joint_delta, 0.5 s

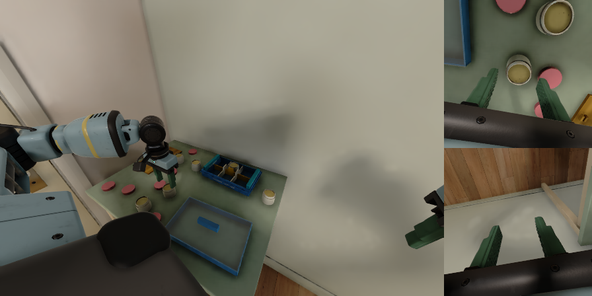R joints 125 33 -76 103 95 -102 57, 496 -128 542, 14 4 -99, -24 97 0, 50. L joints 84 97 -58 122 93 -87 38, 346 479 405, -1 1 -100, -20 98 1, 57. Torso joints 405. Base. Head 41 32. Camera 182 59 801, 64 56 -53, 66 -75 0

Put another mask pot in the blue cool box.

L470493471485471554492500 B500500500 E500500
